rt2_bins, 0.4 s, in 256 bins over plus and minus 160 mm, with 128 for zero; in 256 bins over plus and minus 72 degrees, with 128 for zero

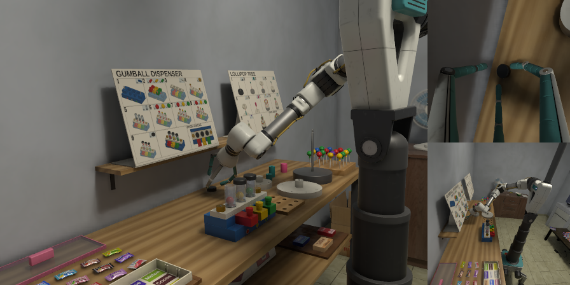R 732 -159 845, 68 -13 -72, -71 13 -69, 62, tips 0 -38 199, 33 19 199, -32 18 199. Base. Camera -308 808 1235, 72 -68 -16, -69 -72 -4

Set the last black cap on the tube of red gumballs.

0 132 127 124 128 128 128 164 128 128 128 128 128 128 128 128 128 128 128 128
